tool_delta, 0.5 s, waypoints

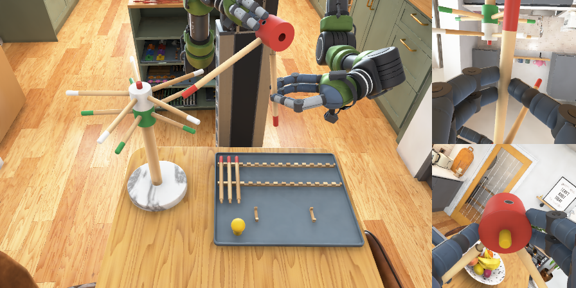R 97 274 595, 39 -7 -92, -70 -67 -24, 42, tips 0 -30 145, 12 29 146, -12 29 146. L 130 407 572, -98 15 10, -10 -4 -99, 5, tips 0 11 143, 12 -11 145, -12 -11 145. Base. Camera 1762, 0 69 72, 100 0 0

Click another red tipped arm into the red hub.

R495494501500500500485t500531488i500476493m500474491 L474501500500500500495t500477488i500522489m500522489 B501500500
